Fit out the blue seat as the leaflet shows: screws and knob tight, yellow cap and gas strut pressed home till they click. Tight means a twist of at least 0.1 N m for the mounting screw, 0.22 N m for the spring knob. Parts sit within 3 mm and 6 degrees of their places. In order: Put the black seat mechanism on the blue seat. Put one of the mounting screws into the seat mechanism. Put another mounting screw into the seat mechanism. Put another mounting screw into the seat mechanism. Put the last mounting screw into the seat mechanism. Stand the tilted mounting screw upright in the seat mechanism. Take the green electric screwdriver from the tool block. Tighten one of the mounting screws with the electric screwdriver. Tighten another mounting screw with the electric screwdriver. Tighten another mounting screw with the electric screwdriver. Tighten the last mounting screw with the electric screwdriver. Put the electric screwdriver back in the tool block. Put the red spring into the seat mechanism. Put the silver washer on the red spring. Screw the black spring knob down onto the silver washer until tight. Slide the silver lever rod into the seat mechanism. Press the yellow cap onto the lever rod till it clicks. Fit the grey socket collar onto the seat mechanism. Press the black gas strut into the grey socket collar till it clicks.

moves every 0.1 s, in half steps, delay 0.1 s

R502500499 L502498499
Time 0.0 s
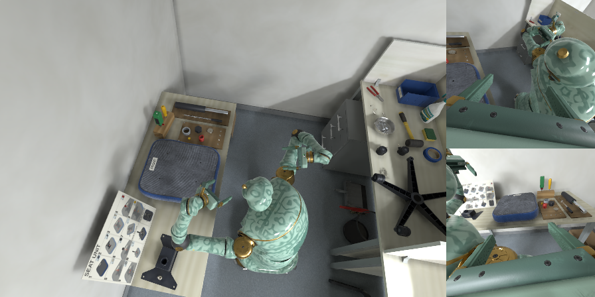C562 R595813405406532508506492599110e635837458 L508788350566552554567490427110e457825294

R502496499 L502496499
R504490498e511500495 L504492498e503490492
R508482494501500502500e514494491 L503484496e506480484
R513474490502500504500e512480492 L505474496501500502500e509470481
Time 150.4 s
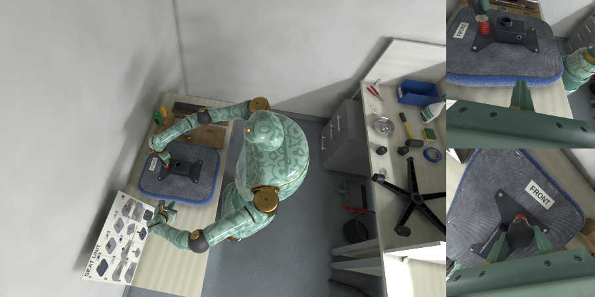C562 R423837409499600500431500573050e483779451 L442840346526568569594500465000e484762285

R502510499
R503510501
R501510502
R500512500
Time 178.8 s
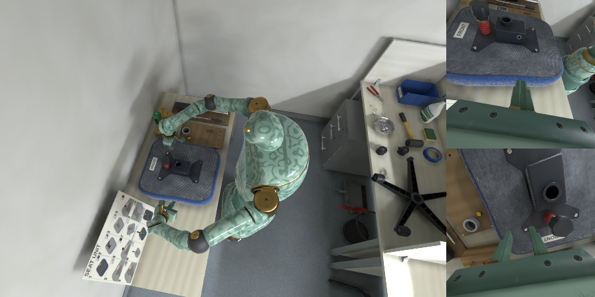C562 R435832433499600499485499401035e493780478 L442840346526568569594500465000e484762285

R546526584502406499500
R545526583500406500500
R543526583500406500500
R544524585501406502500e564508547
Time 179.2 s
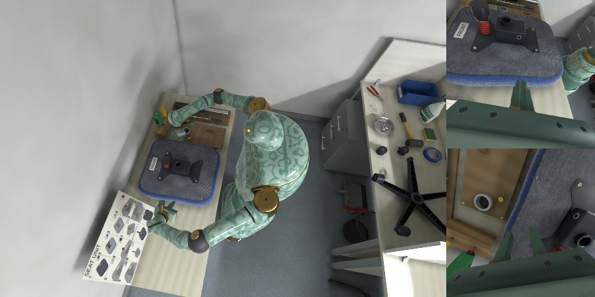C562 R445837451500600499554499416032e506783492 L442840346526568569594500465000e484762285

R545524583501406502500
R545526583502406499500
R543526583502406499500
R543524582500408500500
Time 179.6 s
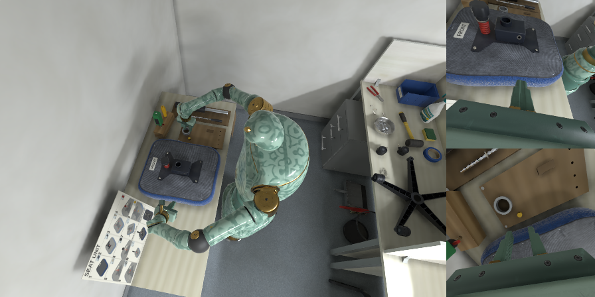C562 R456844472500600499598500480032e523783505 L442840346526568569594500465000e484762286

R544522579501408502500
R540522576501406502500
R539520574500408500500
R540522576500410500500
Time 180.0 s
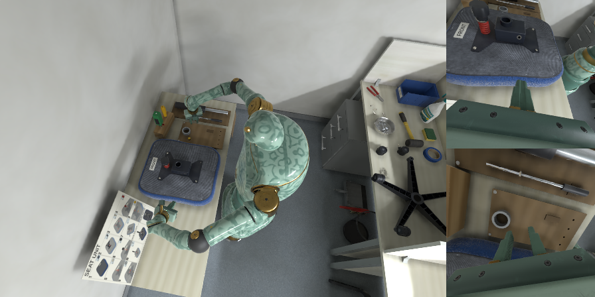C562 R465849490500600499587501548032e534778511 L442840346526568569594500465000e484762286

R543522582501414502500
R543524583501414502500
R541526582501410502500
R522538565503426501500
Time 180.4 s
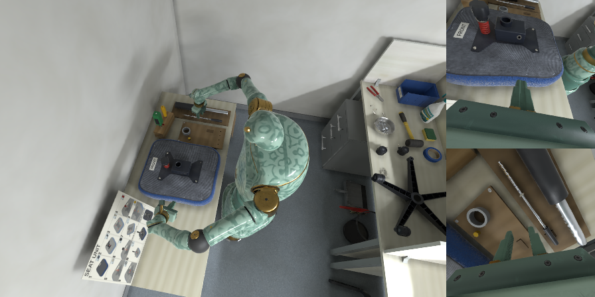C562 R474855508500600499539501592032e542773515 L442840346526568569594500465000e484762286

R494556538502462499500
R483554517
R488526503
R497504499
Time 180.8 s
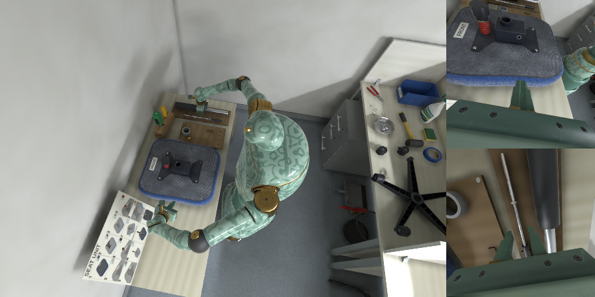C562 R474864515500600499515501599032e540779512 L442840346526568569594500465000e484762286

hold
hold
R488524499500502500500
R479546499500504500500
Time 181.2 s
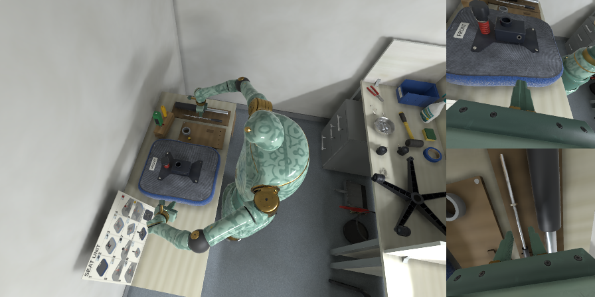C562 R473865516500600500515500599032e538782511 L442840346526568569594500465000e484762286

R479544499
R484534499
R487528500501500502500
R488524499
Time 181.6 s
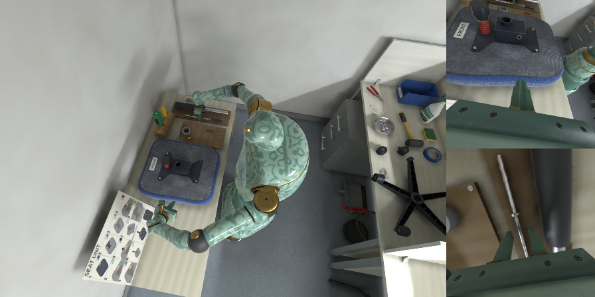C562 R469875515500600499516500599032e533788505 L442840346526568569594500465000e484762286

R493514499
hold
hold
hold
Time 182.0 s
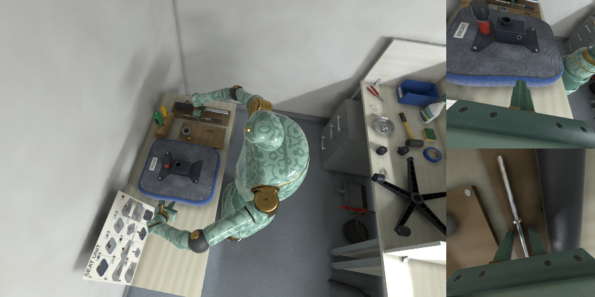C562 R467877515500600500516500599032e531790504 L442840346526568569594500465000e484762286

R500500500500500500468
hold
hold
hold
hold
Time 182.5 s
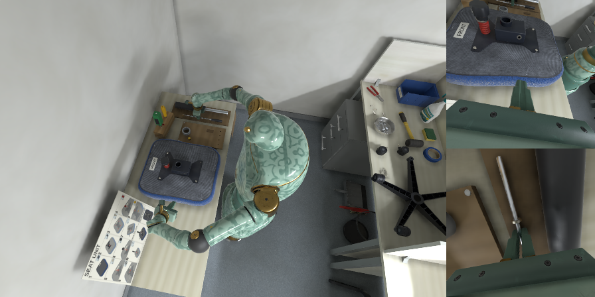C562 R467877515500600500516500599007e531790504 L442840346526568569594500465000e484762286

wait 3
R502460499 L493500536495500503528
R504424494501504502500 L484502574489500505500
R517424470501510506500 L482500590487500506500
R533436438500518509500 L482500588486498507500e471486566
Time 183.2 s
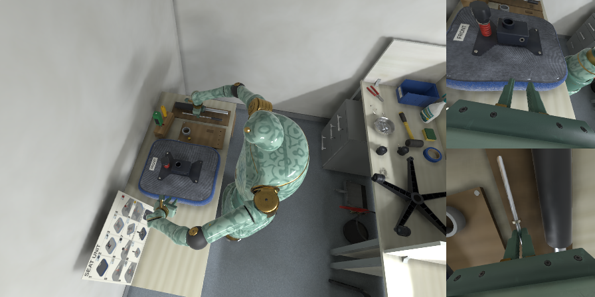C562 R468867514498600501518500598007e537782510 L440841356524572565594500465028e480762294

R542442421501524511500 L481500586486498507500e473484574
R542444414499524512500 L481500586486498507500
R536446412497524512500 L482500588487500506500
R531450410497524512500 L483502581487500506500
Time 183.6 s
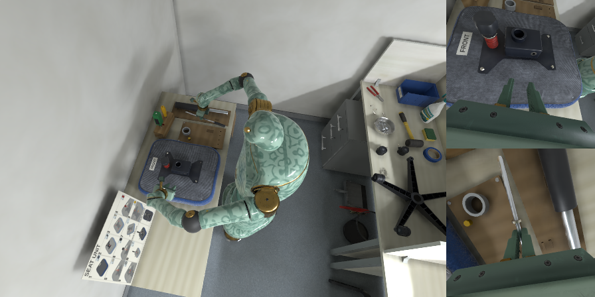C562 R475856499490599502533502594007e545772516 L436841373521579558594501466028e476760307

R520454407497524512500 L490500549
R511456400497524512500
R500462396498524514500 L499500498
R493466395496524515500
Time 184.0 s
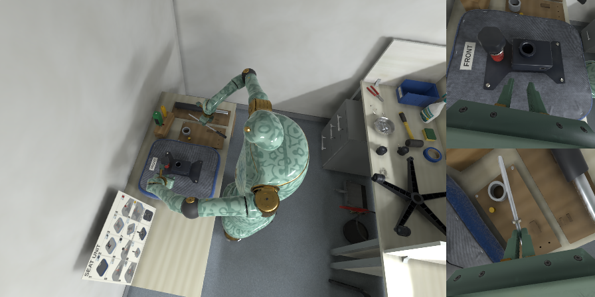C562 R480845476479598503551508585007e546771516 L433841384519582553594501465028e475760318

R487470398495524513500
R483472398495524513500
R480474397493522514500
R480472397493522514500
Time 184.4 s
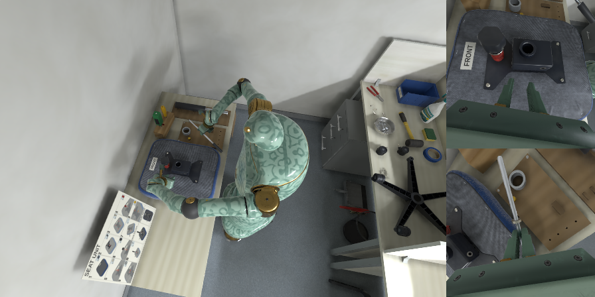C562 R477839456470595505563516576007e539784510 L433841385519582554594501466028e475760318

R481472398493522514500e443576421
R481474398493522514500e445570411
R483474398493522514500e444560405
R483472398492522515500e446552399
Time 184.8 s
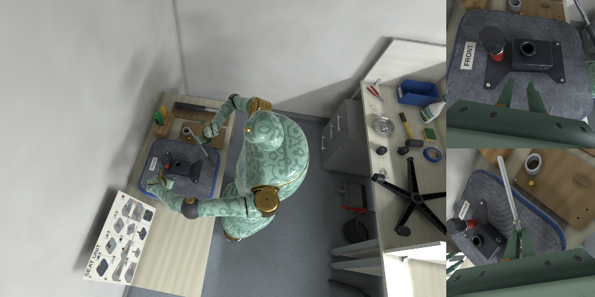C562 R472833431459591507573529562007e524804487 L433841384519582554594501466028e475760318

R483470398492520515500e454546391
R481470398491520513500e463538387
R481472398489520514500e474532384
R483472398490520516500e483526384
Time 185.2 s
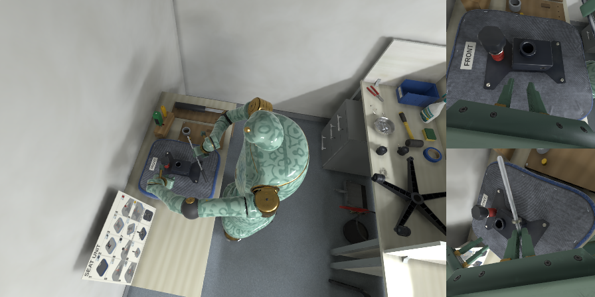C562 R468827409451587508579540547007e515812462 L433841384519582554594501466028e475760318

R485470397488520517500
R483472398488520517500
R481478398488520517500
R478486400486520518500
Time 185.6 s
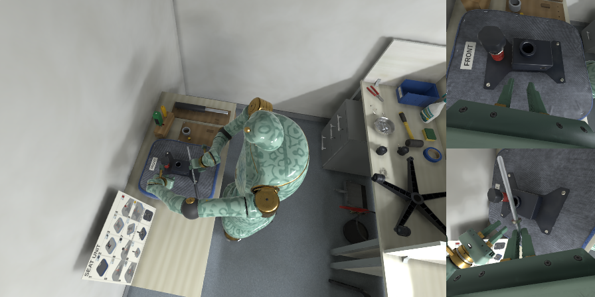C562 R464821386442581510579553531007e512813437 L433841384519582554594501466028e475760318

R470508408483522519500e447456457
R464534418481522520500
R459562440481520520500
R458582462482518517500
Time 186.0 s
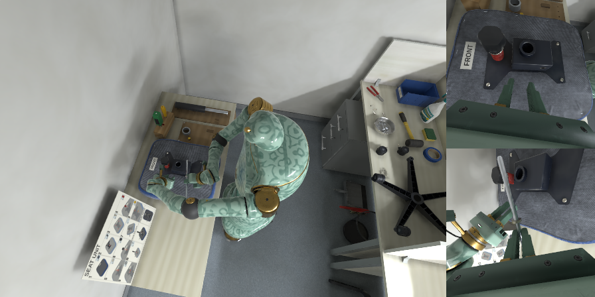C562 R457825366432573512574567510007e502804428 L433841384519582554594501466028e475760318

R456592476482516517500
R459594484483514517500
R469588490487508510500e498494486
R482576495492504506500e500496487
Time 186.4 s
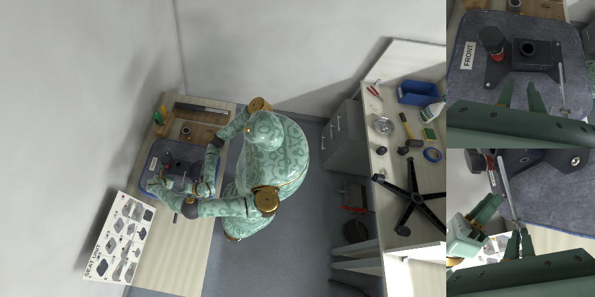C562 R448844360425565513565576493007e501802424 L433841384519582554594501466028e475760318

R491546500
R499516503
hold
hold
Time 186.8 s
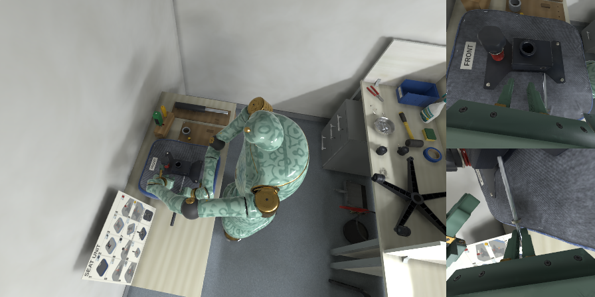C562 R446852359424564512563577491007e501802423 L433841384519582554594501466028e475760318

R501502502498500501500
hold
R503498505
R506496513497496499500
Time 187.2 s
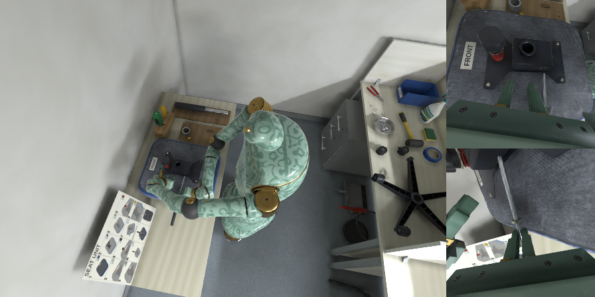C562 R446852360424564512563577490007e501802423 L433841384519582554594501466028e475760318

R506498517496496500500
R504498518
R504498514
R503498512
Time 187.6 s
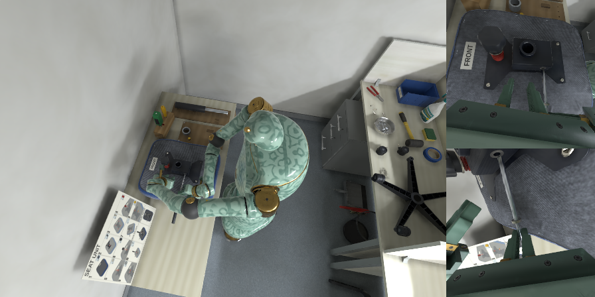C562 R447852363424564509564577490007e501803429 L433841384519582554594501466028e475760318

R501500513
R501500513
hold
hold
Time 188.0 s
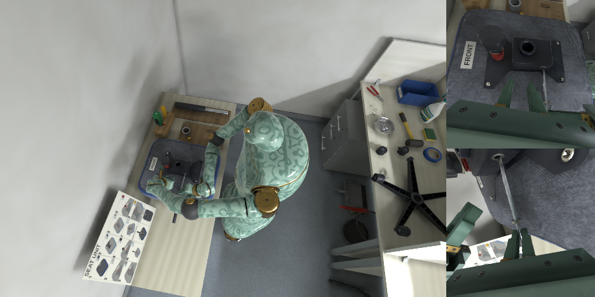C562 R448852363424564507564577490007e501803430 L433841384519582554594501466028e475760318

R498500501
R497500493
R498498492
R500496496
